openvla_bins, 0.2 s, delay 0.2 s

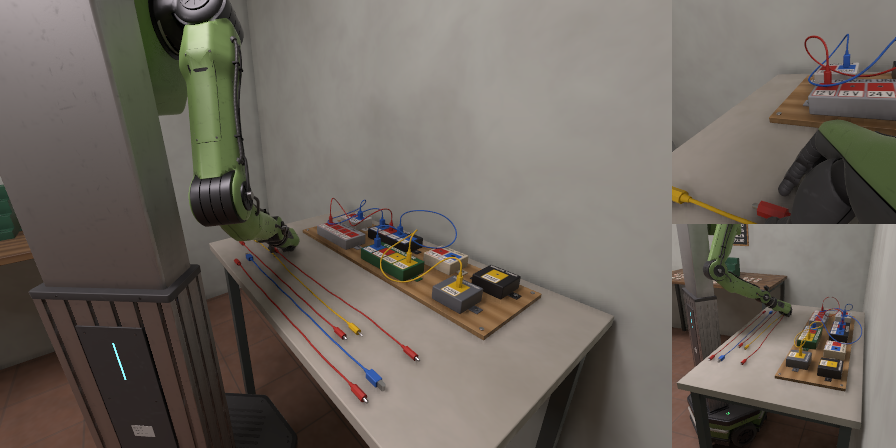R -194 80 1050, -43 54 72, 73 -26 63, 13, tips 16 27 124, 15 66 125, 6 44 74, -10 40 66. Base. Camera 1258, -2 -93 -36

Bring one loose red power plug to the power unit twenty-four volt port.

128 128 128 128 128 128 31 128 128 128 128 128 128 128 128 128 128 128 128 128 128 128
